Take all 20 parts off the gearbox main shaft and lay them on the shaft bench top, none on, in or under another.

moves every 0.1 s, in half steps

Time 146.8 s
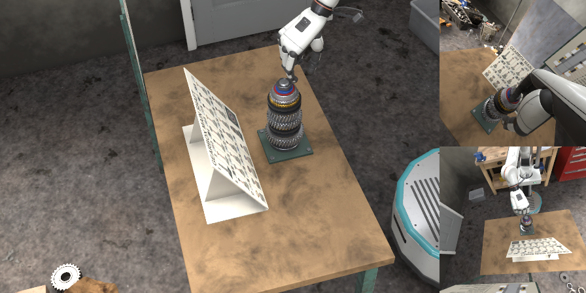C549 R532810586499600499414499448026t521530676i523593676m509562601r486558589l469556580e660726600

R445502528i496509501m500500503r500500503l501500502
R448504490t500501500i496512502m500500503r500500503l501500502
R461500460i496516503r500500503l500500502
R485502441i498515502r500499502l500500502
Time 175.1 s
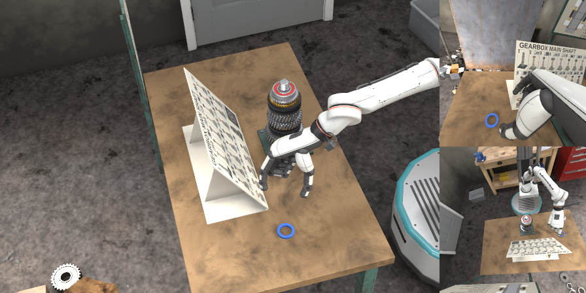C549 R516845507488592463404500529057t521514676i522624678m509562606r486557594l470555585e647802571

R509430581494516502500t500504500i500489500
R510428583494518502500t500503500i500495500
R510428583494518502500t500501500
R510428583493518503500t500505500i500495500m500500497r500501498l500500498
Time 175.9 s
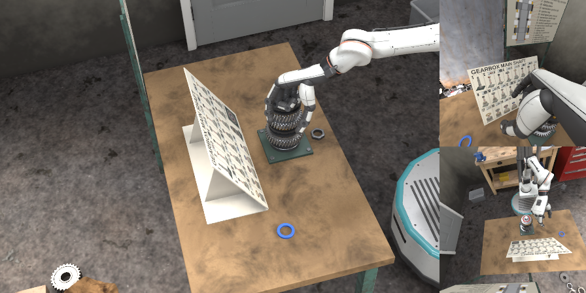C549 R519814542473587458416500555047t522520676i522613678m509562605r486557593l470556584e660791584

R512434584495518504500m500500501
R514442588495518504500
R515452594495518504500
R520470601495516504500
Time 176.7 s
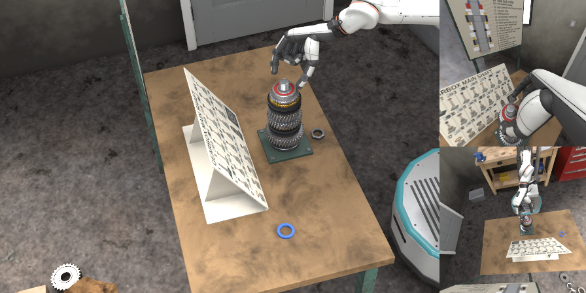C549 R523807578459582459430500571048t521518676i522614678m509562606r486557593l470556585e674785594

R493564514500504500500
R492554501
R495532498
R499512498
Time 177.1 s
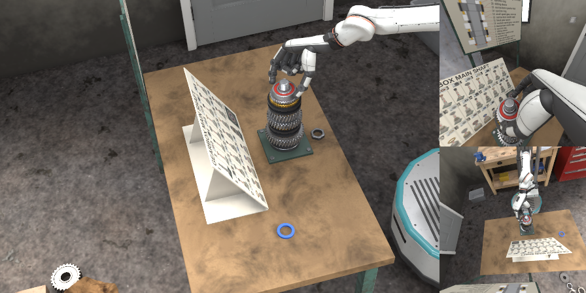C549 R521817579459582460430500572048t521518676i522614678m509562606r486557593l470556585e675784595

R502504499
hold
hold
R503496501t500504500i500497500
R504496500t500506500i500495500
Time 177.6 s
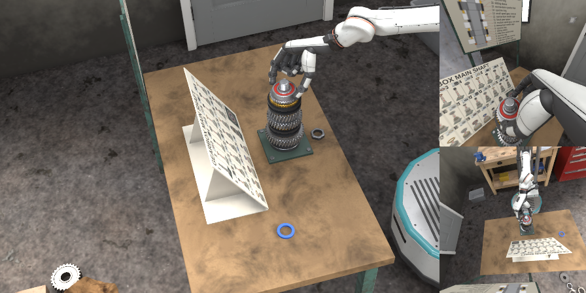C549 R521817578459582460431500572046t521520677i522613678m509562606r486557593l470556585e675784595

hold
Rt500501500i500499500
Rt501510499i501489499m500500498r500500498l501500498
Rt501522497i502477497m500499495r500500496l501500496
Rt502531494i503469494r500500496
Ri503471494m500500495r500500496l501501496
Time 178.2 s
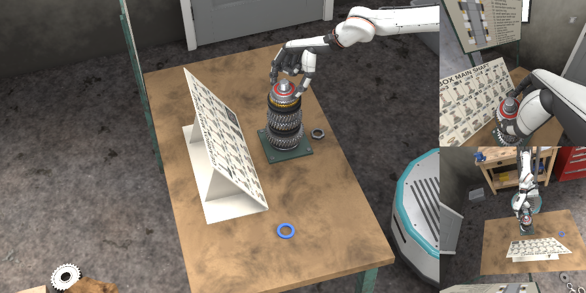C549 R521817578459582460431500572041t521523676i522610678m509561601r486557590l470556581e675784595

Rt502532494i503469494m500500495r500500496l501501496
Rr500501496
Rm500500496r500501496l500501497
Rm500500496r499501496l500501497
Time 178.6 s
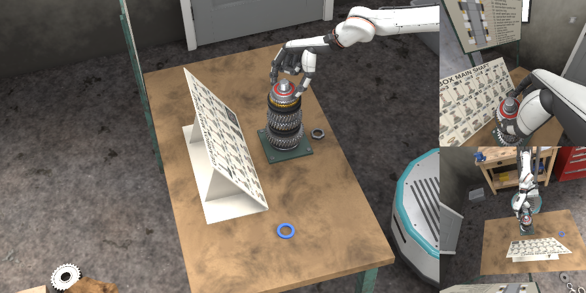C549 R521817578459582460431500572041t521523677i521610678m509561597r486558586l470557577e675784595

R503484501
R503462501m500500496r499501497l500501497
R503436501
R504416500m500501497r500502498l500501498
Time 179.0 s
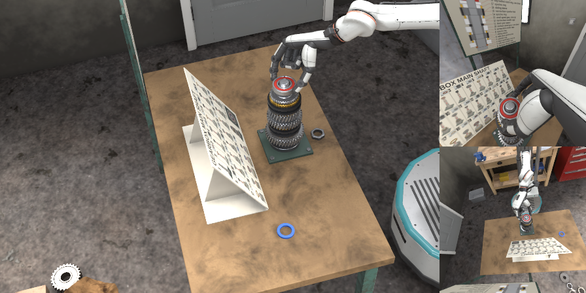C549 R521812578459582460431500572041t521523677i521610678m509561592r486558582l469558574e674785594

R514424487
R528448468m500502499r500502498
R541486448
R554518433
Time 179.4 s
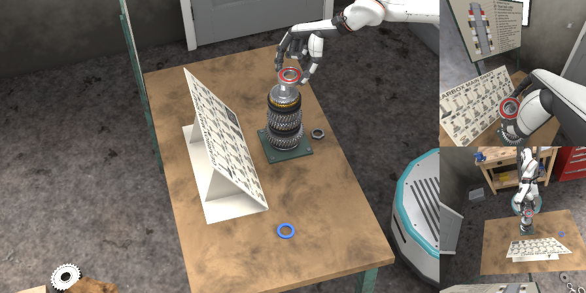C549 R526800572459582460431500572042t521523677i521610678m509563589r486560580l469559572e675784593

R557548430
R554566433
R547578443
R544586446
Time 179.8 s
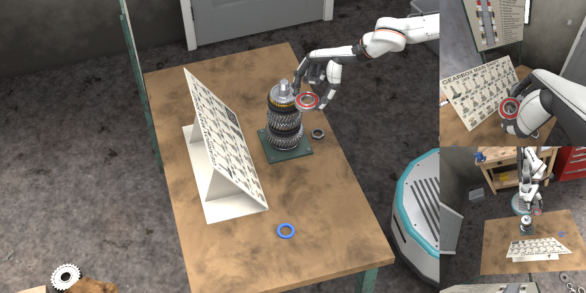C549 R538814557458582460431500572042t521523677i521610678m509564589r486561579l469559572e688782594

R541586449
R541588449
R542586451
R542584451
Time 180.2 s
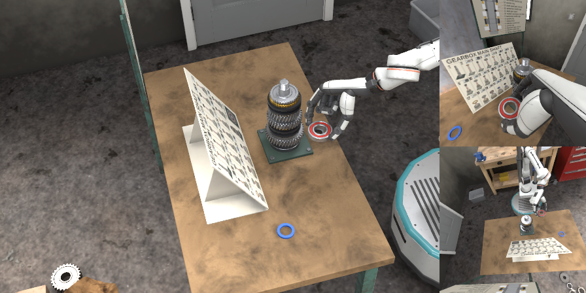C549 R547834546458582460431500572042t521523677i521609678m509564589r486561579l469559572e693781595

R540586452
R538592453
R535592459
R529598466
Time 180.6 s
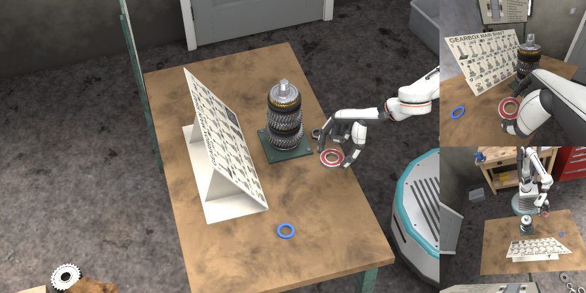C549 R555854535458582460431500572042t521523677i521609678m509564589r486561579l469559572e693781594

R520596476
R512586488
R507568497500500500500
R504542500
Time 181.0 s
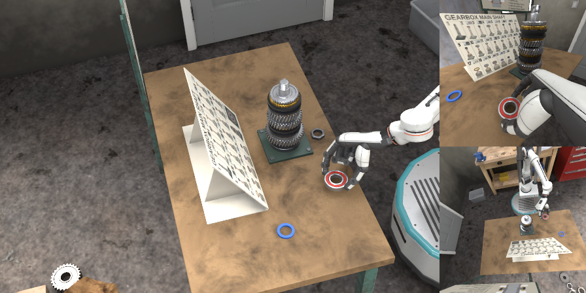C549 R558873532459582460431500572042t521523677i521609678m509564589r486561579l469559572e688782590

R503518501
hold
R501498502
hold
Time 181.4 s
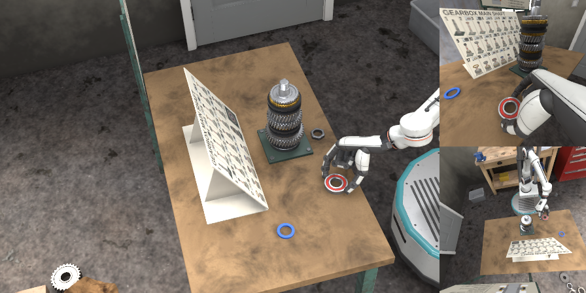C549 R558876531459582460431500572042t521523677i521610678m509564589r486561579l469559572e688782590

hold
Rt501516498i501484498
R501496502t499500500i500499500
Rt500499500i500501500
R501492502t500499500i500501500
R502476504t500499500i500501500
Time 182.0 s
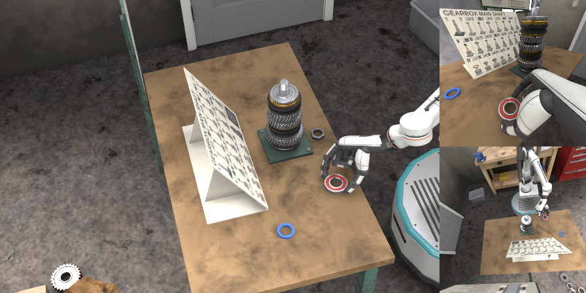C549 R558875532459582460430500572046t521521677i521612678m509564589r486561579l469559572e688782590

R501456508t500498500i500502500
R498430520t500492500i500508500m500499506r500500504l501498504
R497414534t501489500i501511500m500498510r500498505l500498504
R494406553i501508500m500498511r500497510l501498508
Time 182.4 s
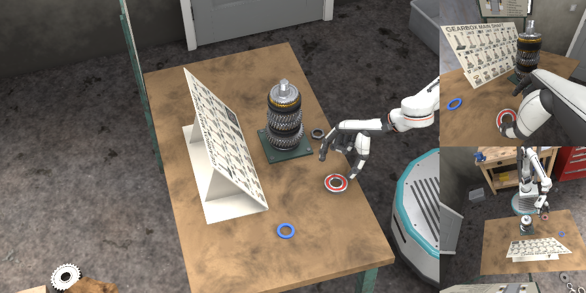C549 R557859537458582460431500572058t521512677i521621678m509562597r486559584l469557576e693781594

R494414566t500496500i500503500m500500508l501498506
R491424576t500499500m500500506r500500505l500500504
R492432582r500500503l500500502
R491432585m500500502r500500503l500500503
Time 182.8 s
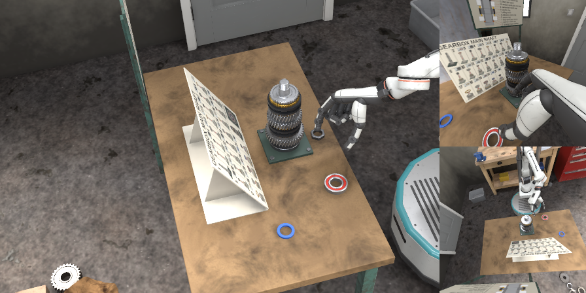C549 R555843553459582460430500572061t521510677i521622678m509561605r486558591l469556582e701781598

R489430585
R489430585r500500502l501500502
R488434584l501500501
R478432579
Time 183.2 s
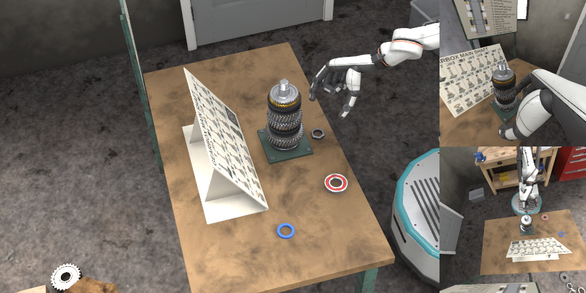C549 R552828572459582460430500572061t521510677i521622678m509562605r486558594l470556584e706781599

R464432572
R444438557
R426448541
R414466522
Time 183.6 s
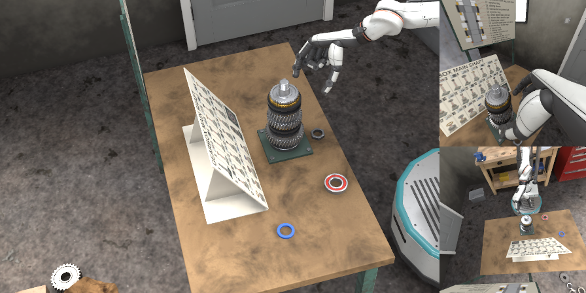C549 R538815583459582460430500572061t521510677i521622678m509562605r486558594l470556584e695781597

R412488503
R423514488
R441534480
R465534480
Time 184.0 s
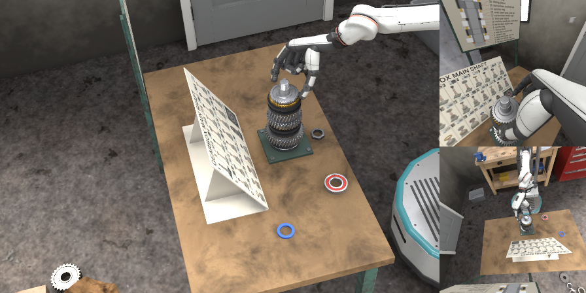C549 R523819580460582460430501572061t521510677i521622678m509562605r486558594l470556584e678784595

R482524484499500503500
R494510492
hold
hold
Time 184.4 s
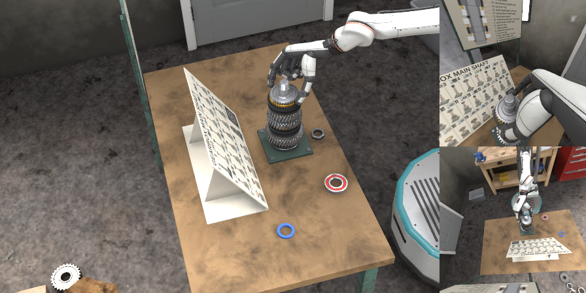C549 R521821579459582460430500572061t521510677i521622678m509562605r486558594l470556584e676784595

R504498500
Rt500502500i500498500
Rt500505500i500496500
hold
Rt500504500i500496500
Rt500504500i500495500
Rt501517499i502483499m500500497r500500497l500500497
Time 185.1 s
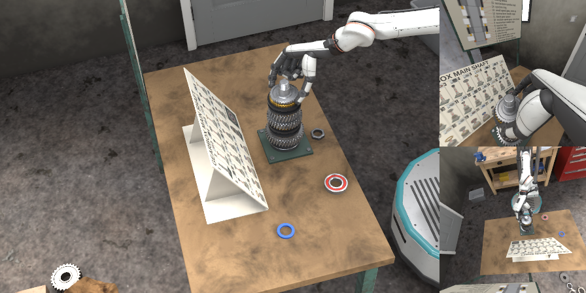C549 R521821578459582460430500572056t521513677i521619678m509562605r486558594l470556584e676784595

Rt502529497i503471497m500500495r500500496l501500496
Rt502533496i503468496r500500496
Rt502535495i503466495m500500495r500500496l501501496
Rm500500496r500500496
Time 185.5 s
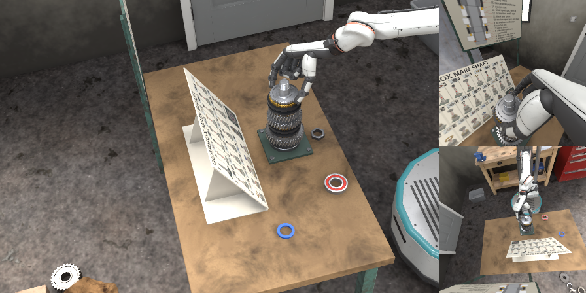C549 R521821578459582460430500572053t521516677i522618678m509562598r486557588l470556579e676784595

Rm500500496r500500496l501501497
Rm500500496r500501496l500501497
Rm500500496r499501496l500501497
Rt503534495m500500496r499501496l500501497
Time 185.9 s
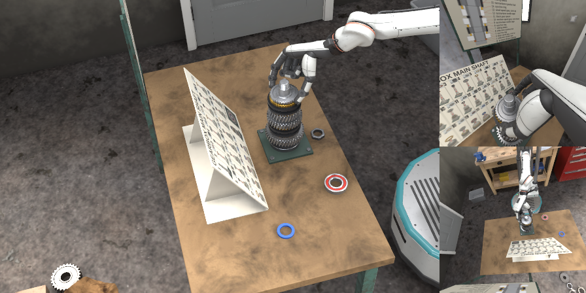C549 R521821578459582460430500572053t521516677i522618678m509562593r486558583l470558575e676784595

Rm500501496r499501496l500501497
R500486500
R500466500
R503434501m500501499r500502499l500501499
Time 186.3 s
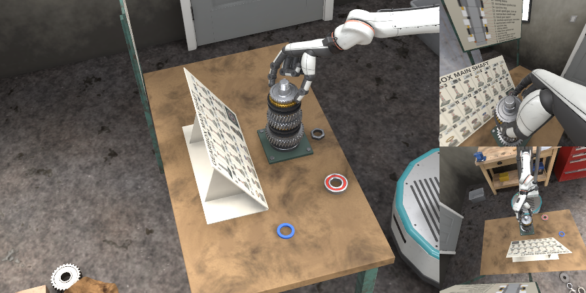C549 R521818578459582460430501572054t519515677i521618678m509563590r486559580l469559573e675784595

R505400502
R505394507
R505414515
R505450537
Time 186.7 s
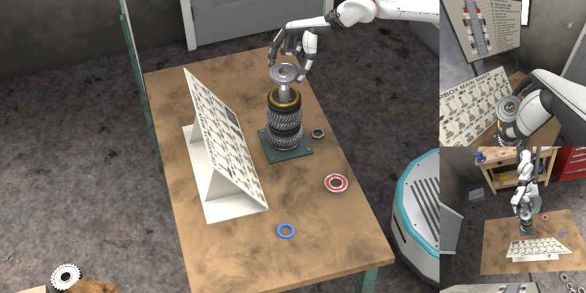C549 R521800581459582460431500572054t520515677i522618678m509564589r486560580l469560572e671785594

R507478567
R510506587
R513530595
R512550593t505534495r500501499
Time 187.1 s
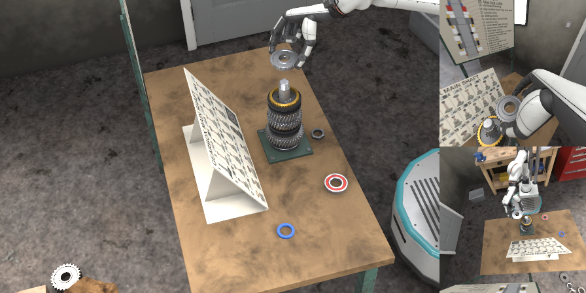C549 R523804599459582460430500572054t520515677i522618678m509564589r486560580l469560572e673785598

R511560587
R510564583
R511566580
R511568580
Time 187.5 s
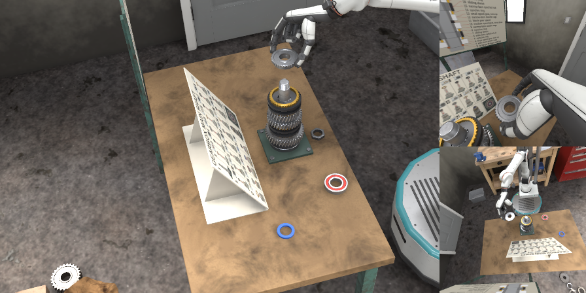C549 R524819617459582459430500571054t521515677i522618678m509564589r486561579l469560572e677784601

R510570578
R510568578
R510568578
R510568578
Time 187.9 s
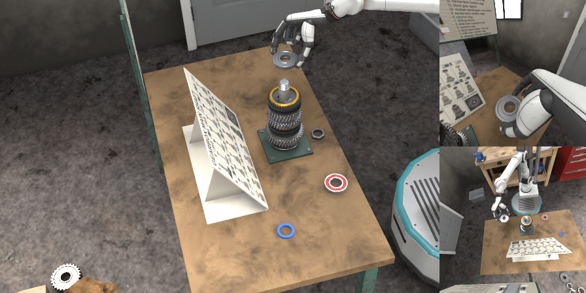C549 R526835634459582459430500572054t522515677i521618678m509564589r486561579l469560572e676784605

R510568578
R510570578
R508572575
R508576564
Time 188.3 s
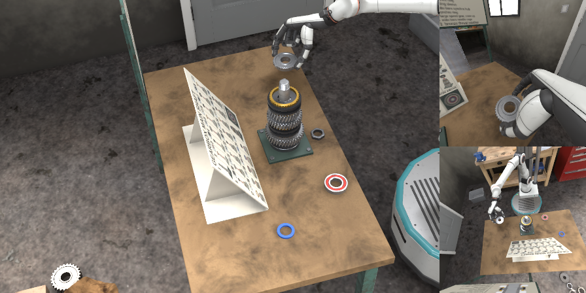C549 R527852651459582460430500572054t522515677i521618678m509564589r486561579l469560572e672786610

R509584555
R508584538
R506578519
R504558505
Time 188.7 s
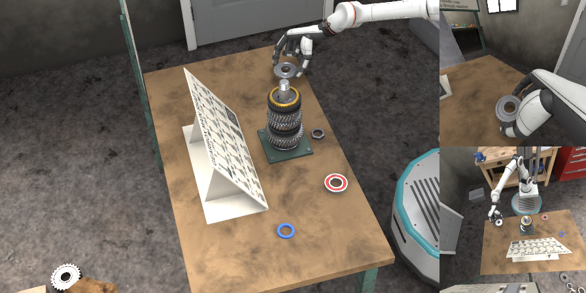C549 R528871658459582460430501572054t522515677i521618678m509564589r486561579l469560572e667789615

R502538499
R502514499
hold
hold
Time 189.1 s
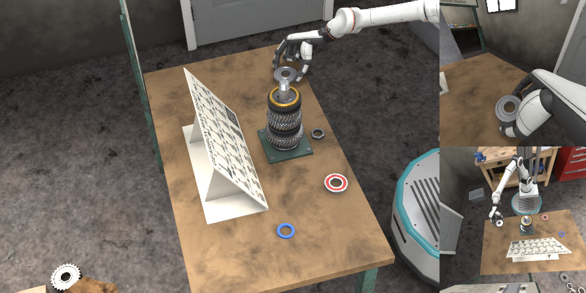C549 R528875658459582460431500572054t522515677i522618678m509564589r486561579l469560572e665790616

hold
R501500497t502518499i501483499
R501498497t499500500i500500501
Rt500499500i500501500
R502494499t500499500i500501500
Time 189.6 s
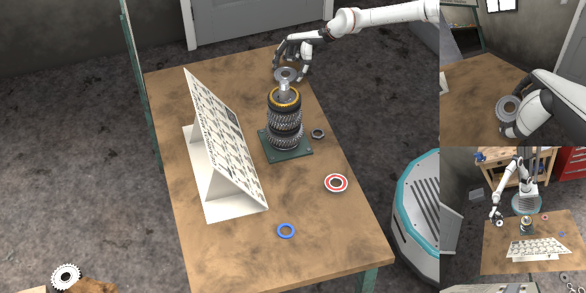C549 R528875658459582460431500572057t522513677i522620679m509564589r486561579l469560572e665790616

R503480497t500499500i500501500
R503458492t500498500i500502500
R504432479t500494500i500505500m500499506r500498505l501498504
R504416463t500495500i500504500m500498510l500498504
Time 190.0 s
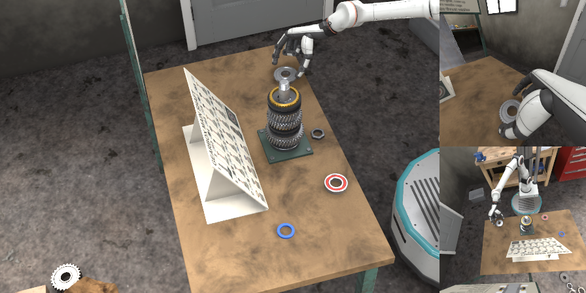C549 R528864655458582460431500572063t522510677i521624679m509563593r486559582l469558574e668788614

R505416446m500498511r500498510l501497508
R506424432m500500508r500498507l500499505
R506432419m500500506r500500505l500500504
R507438414t499500500r500500503l500500502
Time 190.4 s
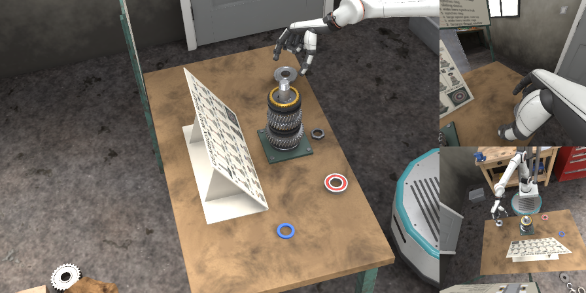C549 R529848639458582460431500572064t522508677i521625679m509562604r486558590l469557581e676785607

R507442414r500500503l501500502
R506440413l501500502
R508440412r500499502l501500502
R507440414m500500501l500499502
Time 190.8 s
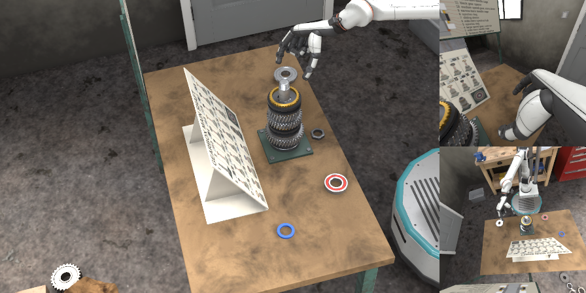C549 R530835620458582461431500572064t521508677i521625679m509562605r486557593l470557583e683783601

R507442414
R505440411l500499501
R503444411
R499450413
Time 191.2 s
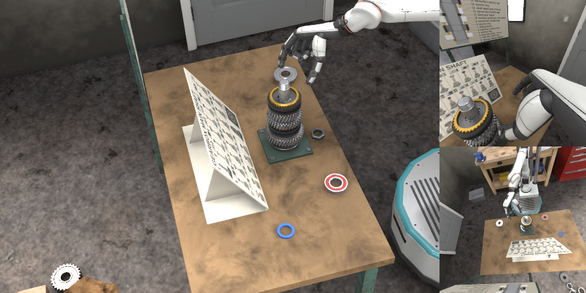C549 R531823601458582461431500572064t521508677i521625679m509562606r486557594l469555584e687782598

R487466410l501500500
R475484408
R466508421
R463522440
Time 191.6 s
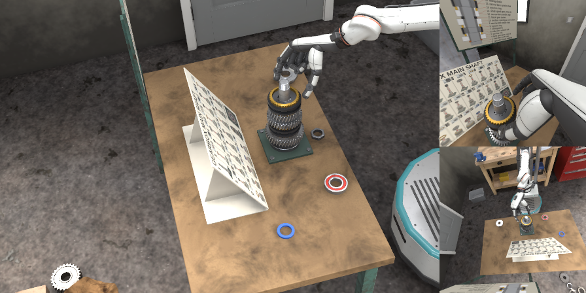C549 R525822583459582461431500572064t521508677i521625679m509562606r486557594l470555584e682783596

R469522459
R480514478
R492506492
hold
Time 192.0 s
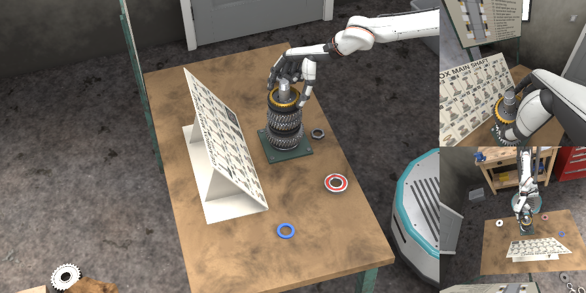C549 R521825578459582460430500572064t521508677i521625679m509562606r486557594l470555584e676784595

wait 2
Rt500501500i500502500
Rt500504500
Ri500502500
Ri500503500
Rt500503500
Rt500503500i500503500
Rt500501500i500500499
Rt500504500i500495500m500500497r500501498l500500498
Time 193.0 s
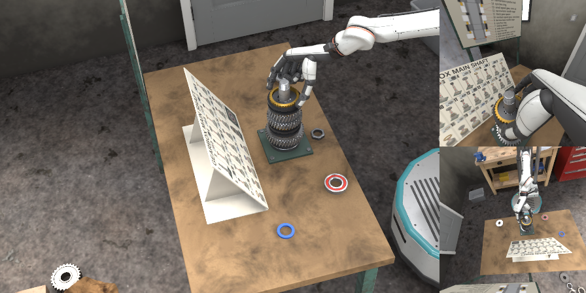C549 R522825578459582460430500572063t521512677i521630678m509562606r486557594l470555584e677784595

Rm500500496r500501496l500501497
Rt500506500i500494501m500500496l500501497
Rt500506500i500496500m500500496r499501497l500501497
Rr499500498
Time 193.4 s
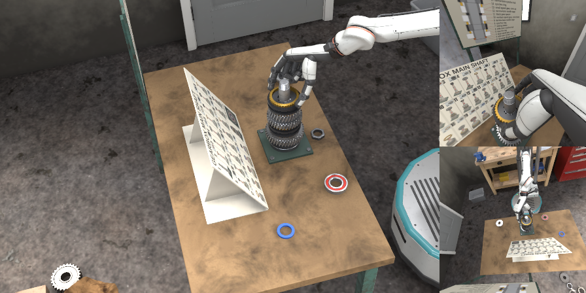C549 R522825578459582460430500572058t522514677i522624679m509562601r486558590l470557581e677784595

Rt500506500r500500498
Rt500508500i500496500m500500499l501500499
Rt500509499i500494500m500501498r500501498l501500499
Rt499510499i500493500m500501497r500501498l501500498
Rt499511499i500491500r500501497
Rt499512499i500489500m500500497l500501498
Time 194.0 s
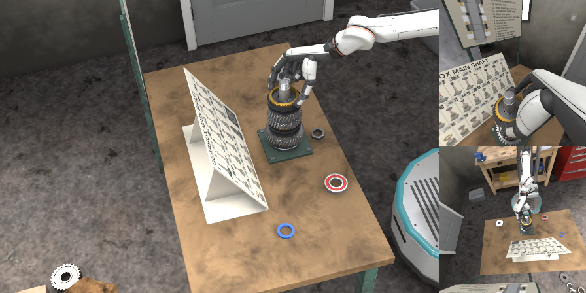C549 R522824578459582460430500572056t522516677i521623678m509563596r486559586l470557578e677784595

R501496502t500513499i501488500r499501497l500501498
R501492502t500514499i501487500m500500497l500501498
R501474502t500515499i501485500r499501498
R503448501
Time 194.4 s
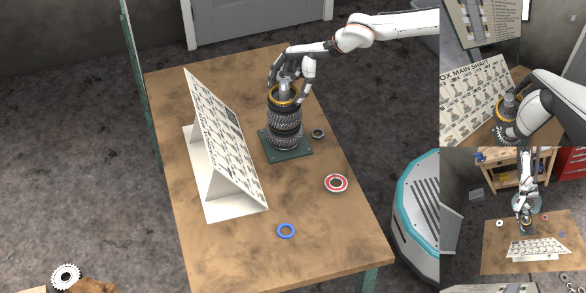C549 R521821578459582460430500572055t521517676i521623678m509563593r485559583l469558575e676784595

R503420501t501517499i501483500m500501498r500501498l500500498
R504402498
R506410489t501519498i501482499m500501497r500501497l500501498
R507436475
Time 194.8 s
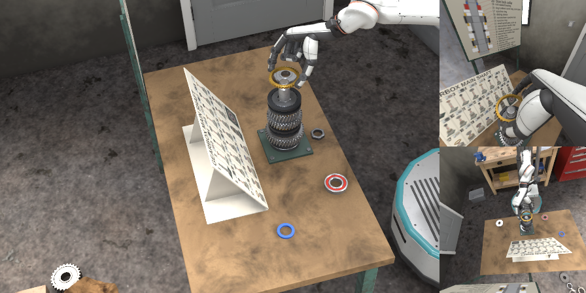C549 R522803577459582460431500572055t521517677i521623678m509564590r486560581l469559573e673785594

R509474446
R515500419500502500500
R518524405
R519538403
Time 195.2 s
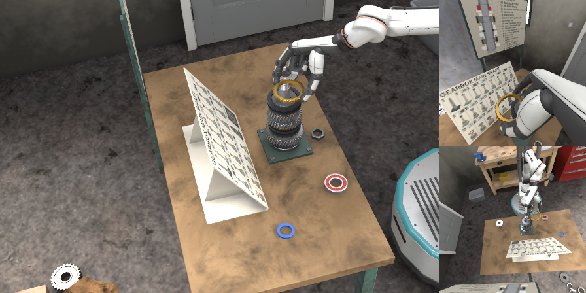C549 R525805559458582461432500573055t521517677i521623678m509564590r486560580l468559573e672785590

R517550408498502501500
R518554410
R517556414
R519558413500502500500
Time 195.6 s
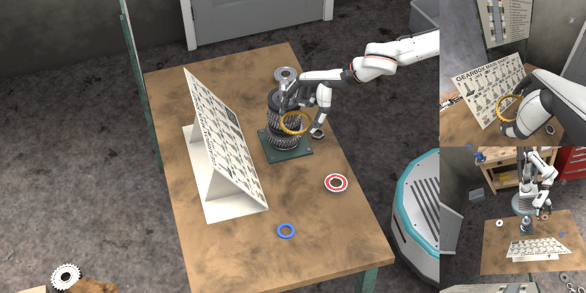C549 R528818539458582461433500574055t521517677i521623678m509564590r486560580l468559573e674785586

R517558414
R518560410
R515556415498502501500
R517558414
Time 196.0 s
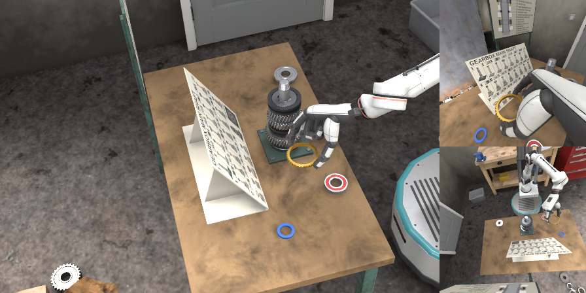C549 R532831520456582462434500575055t521517677i521623678m509564590r486560580l468559573e671787580

R518558411499502498500
R516558412
R517558414498502501500
R517560414
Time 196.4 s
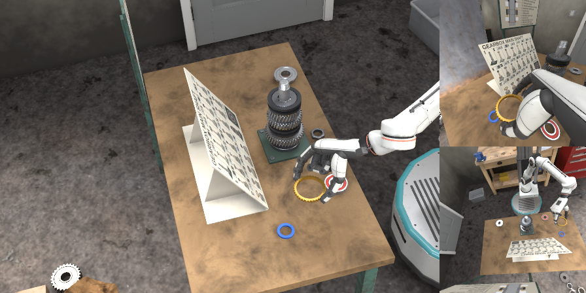C549 R536845500456582463436500577055t521517677i521623678m509564590r486560580l468559573e667791571

R516560417
R516564421500500500500
R514576431500502500500
R512584442
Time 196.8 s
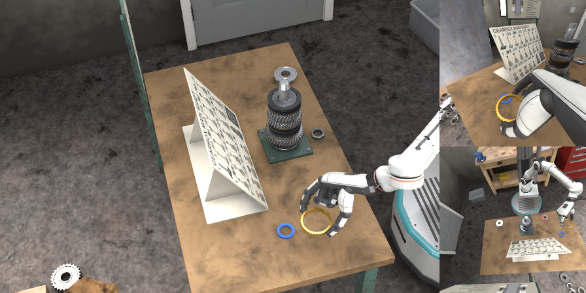C549 R538861483455582464437500578055t521517677i521623678m509564590r486560580l468559573e662798560

R507582466
R505572487
R502550499
R501526502
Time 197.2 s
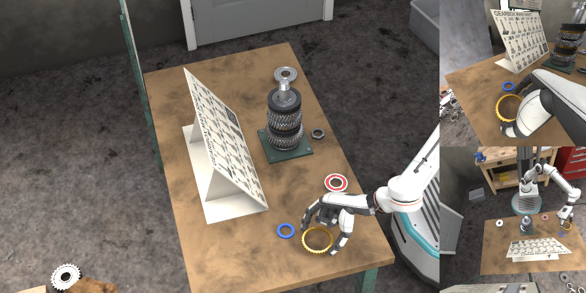C549 R539875480455582464437500577055t521517677i521623678m509564590r486560580l468559573e660802555

R502508504t502518498m500500499r500501499l501500499
hold
hold
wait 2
R501498502500502500500t501514499i501487500
